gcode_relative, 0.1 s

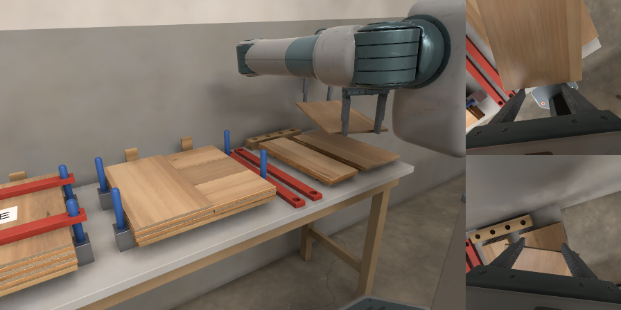R 719 -202 188, 5 -2 -100, -38 -92 0, 96. L 335 -43 185, -4 1 -100, -38 -92 1, 97. Base. Camera -336 769 524, 82 -42 -39, -47 -88 -2

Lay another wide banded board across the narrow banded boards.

T1 G91 G1 X0.0 Y0.0 Z0.0 A0.0 B0.0 C0.0 S95.5
T2 G91 G1 X0.4 Y-0.4 Z-0.2 A0.0 B0.0 C0.0 S96.4
